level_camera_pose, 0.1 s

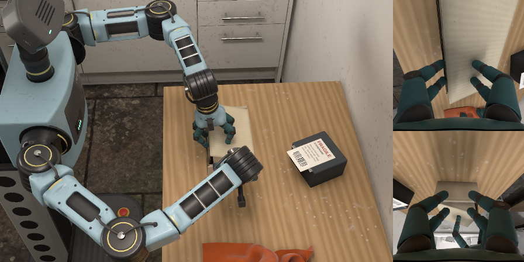R 85 1123 757, -4 87 49, -100 1 -9, 34, tips 19 -25 131, 19 25 131, -19 25 131, -19 -25 131. L 42 1134 889, 18 98 1, 98 -18 4, 46, tips 19 31 130, 19 -30 131, -19 -31 131, -19 32 131. Base. Camera 2039, -1 78 63, 100 1 0
R521781439496587549400501491034t500500500i500500500m500500500r500500500 L510783472518598501598482504046t500500500i500500500m500500500r500500500 B500500500

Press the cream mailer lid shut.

R522777438507594534401509495034t500499500 L509787472502600500600498504044t500498500r500497500
